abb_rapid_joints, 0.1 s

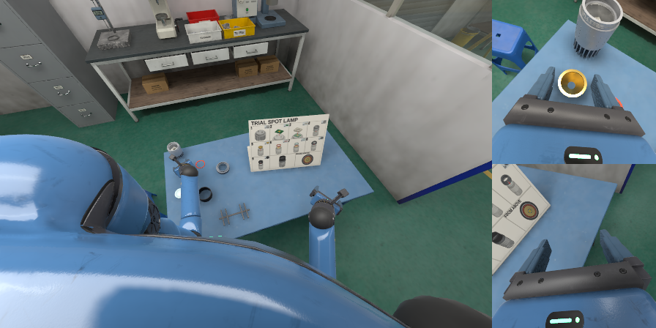R joints -12 -21 127 -29 -65 -143, 452 -237 160, 70 -30 -64, -39 -92 0, 94. L joints 31 -5 92 -31 -45 -138, 444 527 40, 39 66 -65, 86 -51 0, 70. Torso joints 788. Base. Camera 96 22 849, 50 16 -85, 31 -95 0
T_ROB_R: MoveAbsJ [-11.9,-21.1,127.4,-28.7,-65.0,-142.9], vmax, fine, tool0;
T_ROB_R: g_MoveTo 94.0;
T_ROB_L: MoveAbsJ [30.9,-4.8,92.0,-30.6,-45.3,-137.9], vmax, fine, tool0;
T_ROB_L: g_MoveTo 69.9;
Set_torso [787.8];
Set_base [0.0,0.0,0.0];

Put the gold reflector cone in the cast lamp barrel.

T_ROB_L: MoveAbsJ [31.1,-4.4,91.1,-30.7,-44.7,-137.8], vmax, fine, tool0;
Set_base [0.0,0.1,0.0];
